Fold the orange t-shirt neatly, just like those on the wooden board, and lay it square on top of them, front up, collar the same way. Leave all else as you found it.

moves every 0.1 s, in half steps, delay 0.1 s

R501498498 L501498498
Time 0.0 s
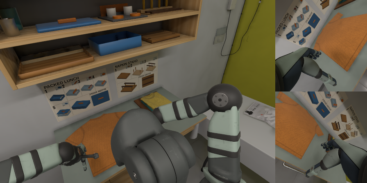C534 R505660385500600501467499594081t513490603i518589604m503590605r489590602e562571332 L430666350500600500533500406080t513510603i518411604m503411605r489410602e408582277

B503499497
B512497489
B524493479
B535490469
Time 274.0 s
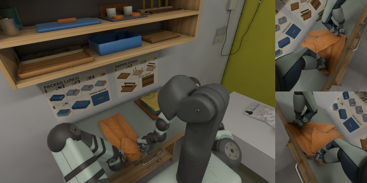C534 R497698384491600496421496561001t513531606i517544606m504545605r489540603e560598395 L473697365508600506522504402000t511463605i518462604m503456607r490462603e445590318

R493494510 L493494512
R493494512 L492496514
R492496514 L492500514
R492500514 L492502514
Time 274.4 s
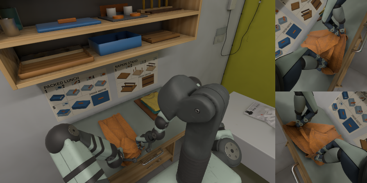C534 R495697387491600495421496561001t513531606i517544606m504545605r489539602e561598395 L471697368508600506522504402000t510463605i518462604m503456607r490462603e444590317

R493502512 L493502512
R493500510 L495504511
R495500507 L496504509
R498500504
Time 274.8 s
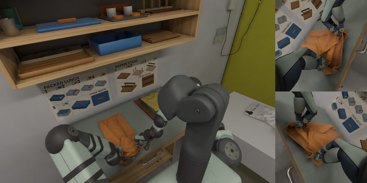C534 R494697390491599495421496561001t513531606i517544606m504545605r489539602e561598395 L470697371508600506522504402000t510463605i518462604m503456607r490462603e443591318

hold
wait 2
L501498498t504485495i499505498m501505497r499497500
L502496495t502503500i500491502m500493499r498487501
L501496492t503517500i500477502m500483499r498475501
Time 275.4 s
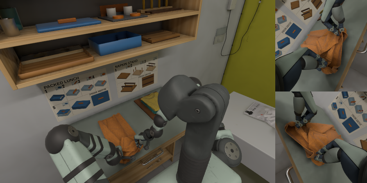C534 R494697390491600495421496561001t513531606i517545606m504545605r489539602e561599396 L469697371508600506522504402000t511462605i519461604m503455607r490461602e443591318

L501498492t502526500i500475502m500481499r499476500
L503500493t502526498i500479499m501485498r501485499
L503500493t500521498i499485498m501490499r502490499
L503498493t500510498i499493498r501495499
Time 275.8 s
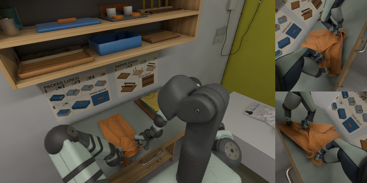C534 R494697390491600495421496561001t513531606i517545606m504545605r489539602e561599396 L470697369508599506522504402035t513485605i519437606m503437605r489436603e443591317

L502498495t499502500m500497500
L502500495
L501500492t500497501i500500501
L501500492
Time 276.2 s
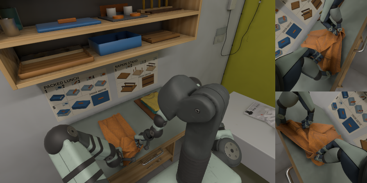C534 R494697390491600495421496561001t513531606i517545606m504545605r489539602e561599396 L470697368508600506522504402045t512490604i518432605m504433605r489432602e443591317

L503498493
L503498493i500501500
L503498493
L501500492
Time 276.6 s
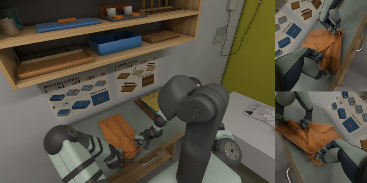C534 R494697390491600495421496561001t513531606i517544606m504545605r489539602e561599396 L470697367508600506522504402043t513489604i518432606m504433605r489432602e443591316

L501500494
hold
hold
hold
L502498496500504500500t500502500i500498500m500498500r500498500
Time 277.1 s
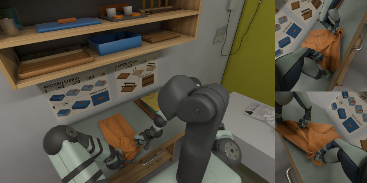C534 R494697390491600495421496561001t513531606i517545606m504545605r489539602e561599396 L470697366508600506522504402043t513489604i518433606m504433605r489432602e442590316

L500496496500510500500
L495496496499516502500i500498500m500498500r500498500
L493498495501520503500
L495498496502522501500t500501500
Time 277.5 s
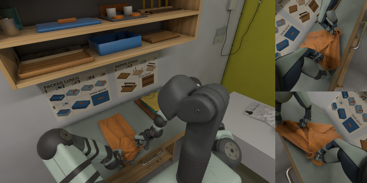C534 R494697390491600495421496561001t513531606i517545606m504545605r489539602e561599396 L470697366507600505512504401047t513490604i518431606m504431605r489430602e439591313

L497500497500520500500
L501504498500512500500
L501506498
L501508498
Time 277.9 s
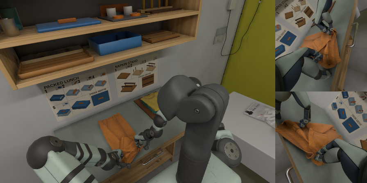C534 R494697390491600495421496561001t513531606i517545606m504545605r489539602e561599396 L469697365508600505501504400047t513491604i518431606m504430605r489430602e434594309

L501506498
L501504498
hold
hold
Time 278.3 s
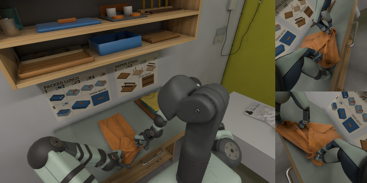C534 R494697390491600495421496561001t513531606i517545606m504545605r489539602e561599396 L469698365508600505501505400047t513491604i518431606m504430605r489430602e433595309

L502502501503500503500t500498500i500501500m500502500r500502500
L502504501504500506500t500495500i500505500m500505500r500505500
L501502503
L501502503t500495500i500505500m500505500r500505500
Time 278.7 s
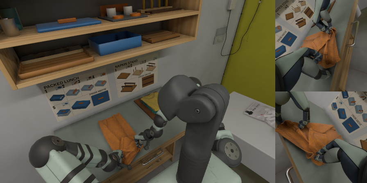C534 R494697390491600495421496561001t513531606i517545606m504545605r489539602e561599396 L469699365505600507501507400044t513489604i518433606m504433605r489433602e434595310

L501502503500500500500t500496500i500505500m500505500r500505500
L502502501t500496500i500506500m500504500r500505500
L502502501t500496500i500506500m500504500r500505500
L502502501t500496500i500506500m500504501r500505500
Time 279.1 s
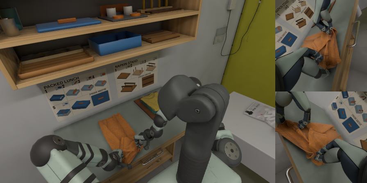C534 R494697390491600495421496561001t513531606i517545606m504545605r489539602e561599396 L469699367505600507501507400034t513484605i518438606m504437605r489438602e434595311

L502502501t500496500i500507500m500504501r500505500
L502502501t500496500i500507499m500505500r500505500
L500504500t500496500i500507500m500505500r500505500
L500504500t499496500i500507500m500506500r500505500
